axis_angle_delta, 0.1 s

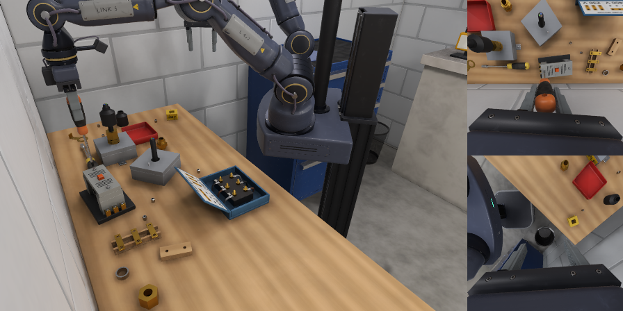R 401 -40 1144, 0 0 -100, 100 5 0, 76. L 565 477 1104, -1 0 -100, -63 78 0, 33. Base. Camera 51 1092 1425, 17 -83 -53, -98 -20 0

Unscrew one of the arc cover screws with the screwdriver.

right position: 0.0 0.0 0.0
left position: 0.2 0.0 0.0; rotation: 0.00 0.00 -1.00 27.9; gripper: 0.0
base: 0.0 0.0 0.0
